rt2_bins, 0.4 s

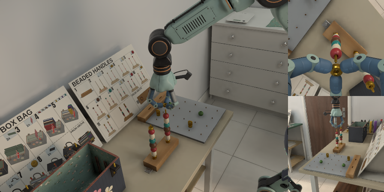R 505 145 1008, -1 -1 -100, 3 100 -1, 14, tips 0 -15 132, 13 8 132, -13 7 132. Base. Camera 232 906 1610, 35 -75 -56, -93 -36 -10

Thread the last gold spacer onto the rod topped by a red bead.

0 128 128 108 128 128 128 255 128 128 128 128 128 128 128 128 128 128 128 128
